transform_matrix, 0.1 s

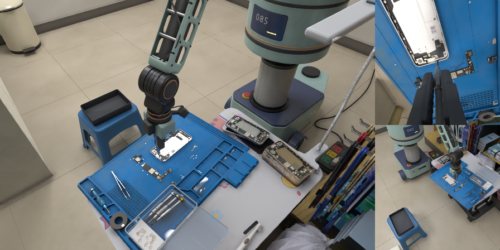R 702 78 479, 10 0 -100, -1 100 0, 10. Camera 945 521 1083, -44 -55 -71, -77 63 -1
matrix: -0.995 -0.015 0.097 0.702 -0.015 1.000 -0.003 0.078 -0.097 -0.004 -0.995 0.479; gripper: 0.010

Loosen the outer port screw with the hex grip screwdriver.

matrix: -0.907 -0.412 0.090 0.702 -0.411 0.911 0.036 0.076 -0.096 -0.004 -0.995 0.476; gripper: 0.000
